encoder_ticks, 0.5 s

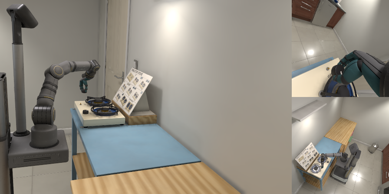R joints -78 38 -53 66 66 85 -85, 329 431 178, 1 -1 -100, -40 92 -1, 29, tips 8 18 104, 16 59 105, 2 60 105. Torso joints 488. Base. Camera 44 -1400 605, 37 90 -24, 93 -37 7
1160,2477,1441,2802,2794,3012,1081,29,8,18,104,16,59,105,2,60,105,488,0,0,2048

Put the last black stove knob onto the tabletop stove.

1255,2640,1561,2642,2840,3062,948,14,15,58,85,17,33,95,4,45,100,488,0,0,2048
